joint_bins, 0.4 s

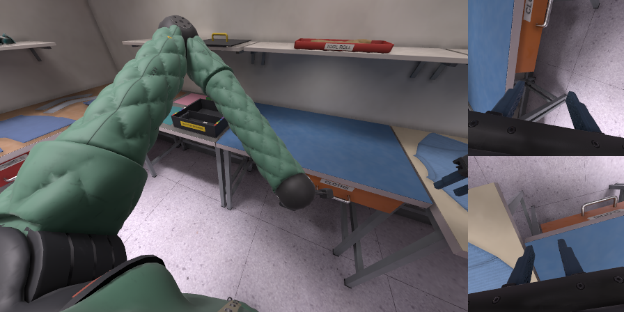R joints 93 77 -88 119 92 -83 -137, 662 -436 882, 16 12 -98, 2 99 12, 39. L joints 112 20 -121 142 48 -82 39, 534 -13 804, 65 -4 -76, -76 1 -65, 69. Torso joints 493. Base. Camera 137 31 1261, 69 31 -65, 41 -91 -1

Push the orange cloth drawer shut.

128 128 128 128 128 128 128 91 128 129 128 128 129 129 127 160 128 128 128 128
